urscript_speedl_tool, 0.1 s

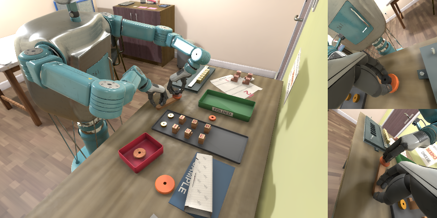R -48 592 777, 1 100 1, 90 -2 44, 18, tips 15 30 124, 24 63 126, 6 63 125. L 52 574 854, 0 100 0, 100 0 5, 24, tips 15 -27 124, 24 -66 125, 7 -65 125. Base. Camera 623, -2 63 78, 100 3 0

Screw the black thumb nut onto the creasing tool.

speedl(in_tool([0.000, 0.000, 0.000, 0.00, 0.00, 0.00]), a=5) # right
rq_move(200) # right
set_thumb([0.000, 0.000, 0.000]) # right
set_index([0.000, 0.000, 0.000]) # right
set_middle([0.000, 0.000, 0.000]) # right
speedl(in_tool([0.000, 0.000, 0.000, 0.00, 0.00, -2.04]), a=5) # left
rq_move(181) # left
set_thumb([0.003, 0.034, 0.001]) # left
set_index([0.000, -0.016, -0.001]) # left
set_middle([0.000, -0.022, -0.001]) # left
set_base([0.000, 0.000, 0.00])
